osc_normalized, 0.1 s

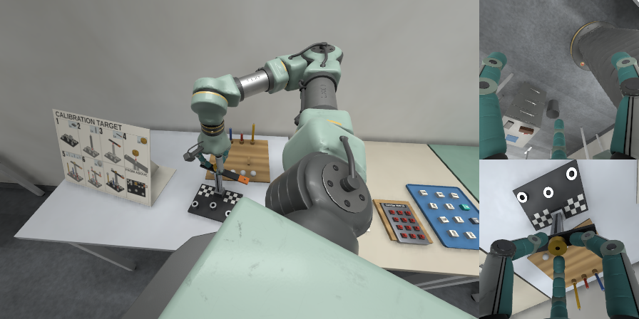R 324 -352 194, 4 1 -100, 79 -61 3, 35, tips 0 -26 147, 22 13 146, -22 13 147. L 360 274 430, 0 0 -100, 0 -100 0, 142, tips 0 82 147, 71 -41 147, -71 -41 147. Base. Head -59 48. Camera 65 -68 645, 34 -57 -75, -86 -52 0

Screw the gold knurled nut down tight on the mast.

[-0.001, -0.001, -0.004, -0.013, -0.002, 0.338, 0.50, 0.000, 0.000, 0.000, 0.000, 0.000, 0.000, 0.000, 0.000, 0.000, 0.000, 0.000, 0.000, 0.000, 0.000, 0.000, -1.00, 0.000, 0.000, 0.000, 0.000, 0.000, 0.000, 0.000, 0.000, 0.000, 0.000, 0.000, 0.000, 0.000, 0.000]
